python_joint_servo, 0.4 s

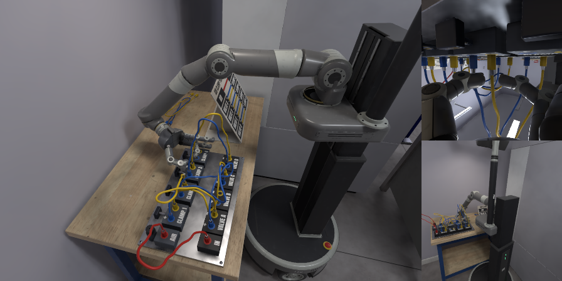R joints 2 80 2 54 -95 -133 -9, 560 156 86, -71 60 -36, -66 -75 5, 21, tips 0 -23 158, 30 124 157, 0 21 160, -30 122 159. Torso joints 868. Base. Camera 430 793 747, 6 -76 -65, -100 -6 -2
arm.servo_j([0.028, 1.397, 0.029, 0.943, -1.657, -2.316, -0.163])
arm.gripper.move(0.021)
arm.move_thumb(0.000, -0.023, 0.158)
arm.move_index(0.030, 0.124, 0.157)
arm.move_middle(0.000, 0.021, 0.160)
arm.move_ring(-0.030, 0.122, 0.159)
torso.move(0.868)
base.move(0.000, 0.000, 0.000)

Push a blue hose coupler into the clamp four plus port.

arm.servo_j([0.109, 1.470, 0.153, 0.721, -1.594, -2.544, 0.117])
arm.move_middle(0.000, 0.022, 0.160)
arm.move_ring(-0.030, 0.126, 0.156)
